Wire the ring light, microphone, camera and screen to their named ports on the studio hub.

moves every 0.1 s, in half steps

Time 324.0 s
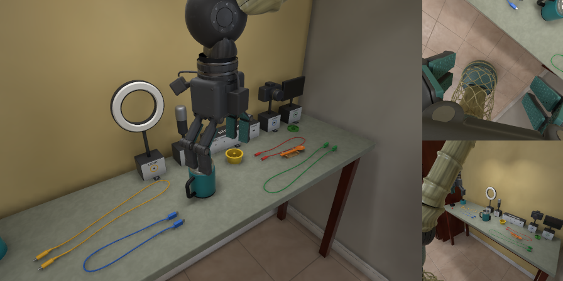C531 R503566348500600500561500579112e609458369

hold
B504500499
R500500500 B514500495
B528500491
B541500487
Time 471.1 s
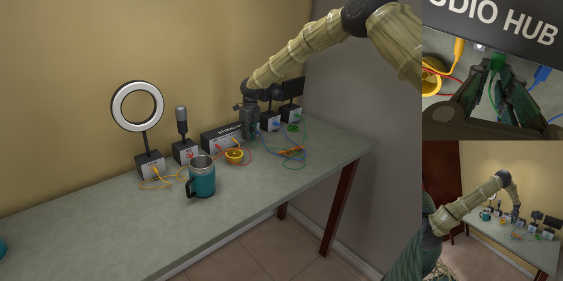C531 R539644498500600500583500556018e595514420

hold
R495502507
R494502509499500504500
R494500509499500506500
R494502513e514510511
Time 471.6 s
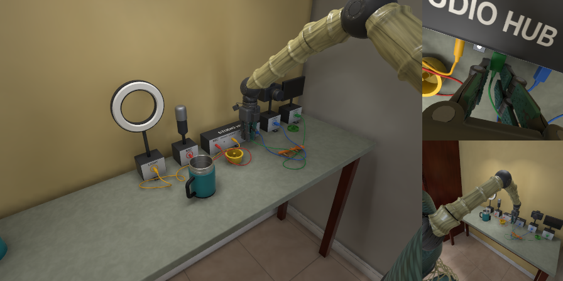C531 R539644499500600500583501556018e596515420

R491500517
R486500520
R484502521
R486502520
R489500516
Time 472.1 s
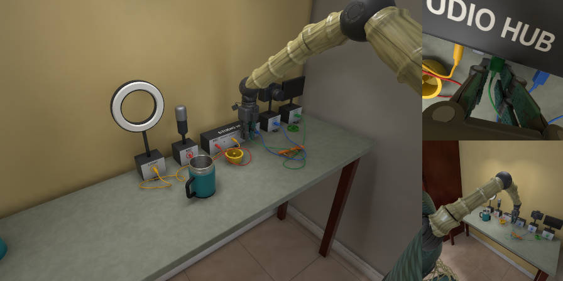C531 R538644500500600499583501556019e596517422

hold
hold
R494500509504500503500
R499500504
R500500500
R500500498
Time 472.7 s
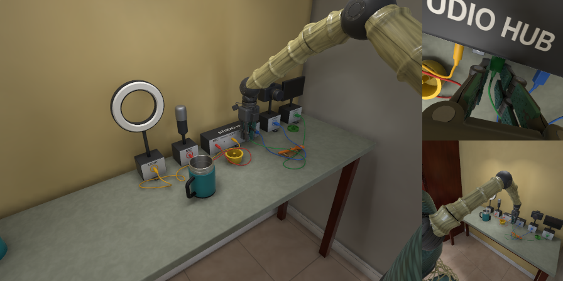C531 R538644500499600500583501556018e596516421

hold
R500498498
hold
hold
R500498498500500500516
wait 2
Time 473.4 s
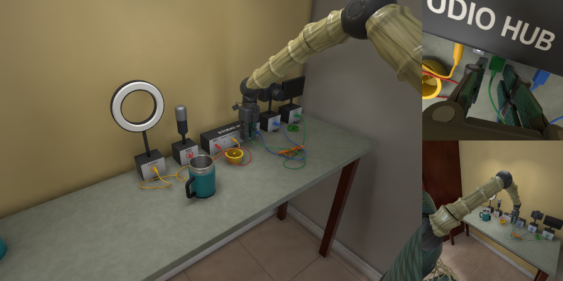C531 R538644500499600500583501556035e597515421

R500500498
R500496498
R503484496
R506466491500500500540
R511448484500500500540
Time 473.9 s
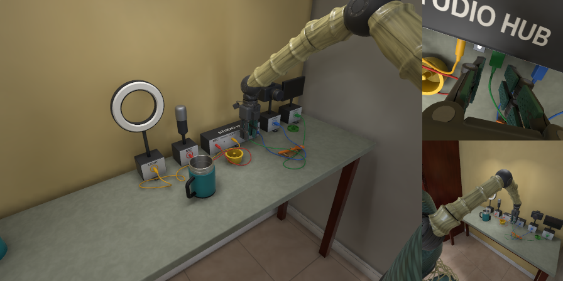C531 R539641499499600500583501556039e598513420

R517438475500500500540
R525442462
R533444451
R541442440
R544438435500500498500
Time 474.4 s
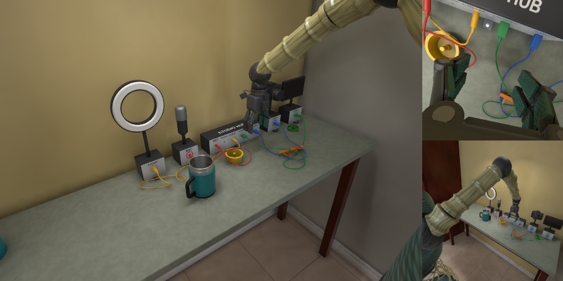C531 R546625488498600500583501556079e606495410

R547436433
R542442436
R536450446e542450459
R528464460
R519476473
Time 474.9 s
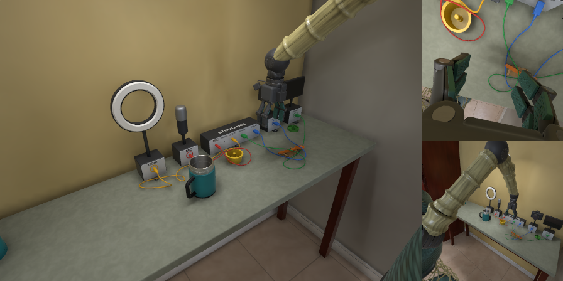C531 R556612473499600501583500556079e617479398

R511486486
R503494494
hold
hold
hold
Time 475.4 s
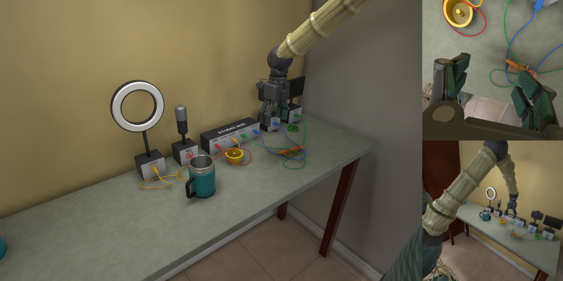C531 R558609471499600500583500556079e618478396

R498498498
hold
hold
hold
hold
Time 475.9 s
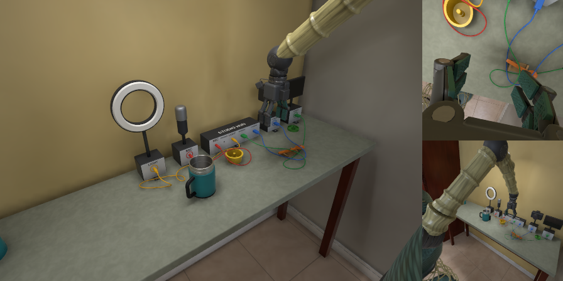C531 R558609471499600500583500556079e618478396

hold
hold
hold
hold
hold
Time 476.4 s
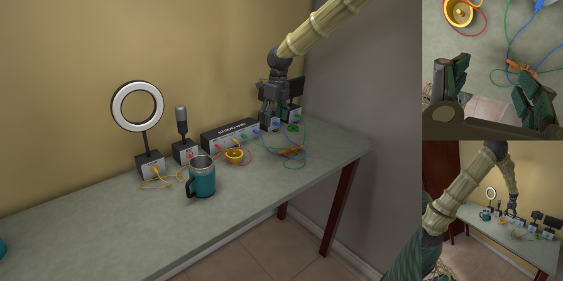C531 R558609471499600500583500556079e618478396

done
